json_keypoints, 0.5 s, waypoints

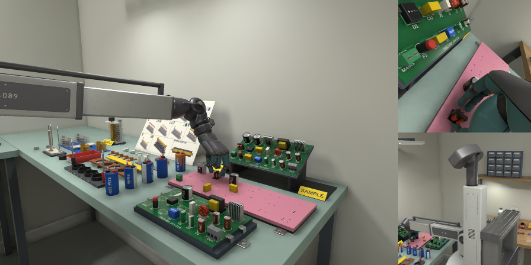R 787 -189 26, -1 8 -100, 12 -99 -8, 29, tips 15 26 122, 24 69 123, 6 69 123, -9 32 78, -18 32 70. Base. Camera 204 -771 312, 64 74 -18, 76 -65 0
{"arm": {"points": [788.2, -199.3, 145.3, 784.5, -165.1, 27.8, 790.3, -213.1, 23.7], "thumb": [14.9, 25.7, 121.8], "index": [23.7, 69.4, 122.8], "middle": [6.4, 69.1, 122.8], "ring": [-9.0, 31.6, 78.5], "little": [-18.2, 31.9, 70.4]}, "base": [0.0, 0.0, 0.000]}

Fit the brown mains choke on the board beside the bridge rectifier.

{"arm": {"points": [788.2, -199.3, 140.2, 785.2, -169.6, 22.4, 789.9, -208.6, 19.0], "thumb": [14.9, 30.7, 121.8], "index": [23.7, 65.4, 122.8], "middle": [6.4, 63.9, 122.8], "ring": [-9.2, 31.5, 78.3], "little": [-18.1, 32.9, 70.5]}, "base": [0.0, 0.2, 0.000]}
